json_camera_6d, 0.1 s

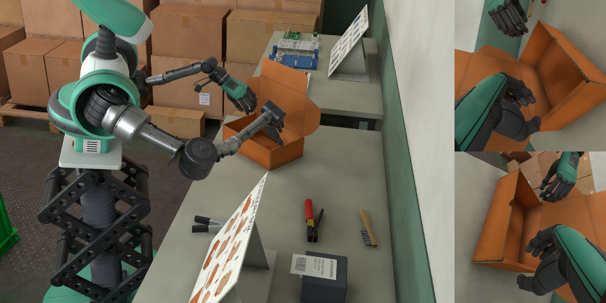R 175 -45 1851, 41 65 64, -34 -54 77, 41, tips 15 19 125, 21 74 125, 4 74 125, -13 75 122, -28 77 109. L 67 -163 2059, 39 65 65, -66 -29 69, 26, tips 16 -29 123, 21 -68 124, 4 -72 125, -13 -74 121, -28 -76 109. Base. Camera 993, 2 -87 -49
{"right": {"position": [0.175, -0.045, 1.851], "rotation": [-0.846, 0.533, 0.000, -0.340, -0.541, 0.769], "gripper": 0.041, "thumb": [0.015, 0.019, 0.125], "index": [0.021, 0.074, 0.125], "middle": [0.004, 0.074, 0.125], "ring": [-0.013, 0.075, 0.122], "little": [-0.028, 0.077, 0.109]}, "left": {"position": [0.067, -0.163, 2.059], "rotation": [-0.641, 0.700, -0.315, -0.661, -0.294, 0.691], "gripper": 0.026, "thumb": [0.016, -0.029, 0.123], "index": [0.021, -0.068, 0.124], "middle": [0.004, -0.072, 0.125], "ring": [-0.013, -0.074, 0.121], "little": [-0.028, -0.076, 0.109]}, "base": [0.000, 0.000, 0.000]}

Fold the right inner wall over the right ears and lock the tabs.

{"right": {"position": [0.184, -0.050, 1.857], "rotation": [-0.787, 0.600, -0.143, -0.505, -0.494, 0.708], "gripper": 0.033, "thumb": [0.015, 0.023, 0.124], "index": [0.021, 0.073, 0.125], "middle": [0.004, 0.072, 0.125], "ring": [-0.013, 0.074, 0.122], "little": [-0.028, 0.076, 0.109]}, "left": {"position": [0.066, -0.150, 2.068], "rotation": [-0.652, 0.694, -0.305, -0.651, -0.306, 0.695], "gripper": 0.038, "thumb": [0.015, -0.021, 0.125], "index": [0.021, -0.073, 0.125], "middle": [0.004, -0.073, 0.125], "ring": [-0.013, -0.074, 0.121], "little": [-0.027, -0.075, 0.110]}, "base": [0.000, 0.000, 0.000]}
